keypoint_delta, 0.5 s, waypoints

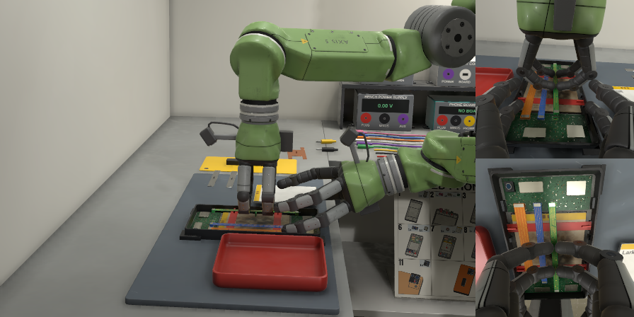R 35 349 1070, 0 100 0, 9 0 100, 1, tips 18 -8 130, 18 8 130, -18 9 130, -18 -8 130. L 83 332 1065, -94 33 9, 8 -3 100, 97, tips 18 56 147, 18 -56 147, -18 -56 147, -18 57 147. Base. Camera 379, 0 24 97, 100 -1 0

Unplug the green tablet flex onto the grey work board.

R475492512499501504500501495t500502499i500495498m500496497r500504498 L500507499499504501500497492t500501500i500500499m500498500r500499500 B500500500
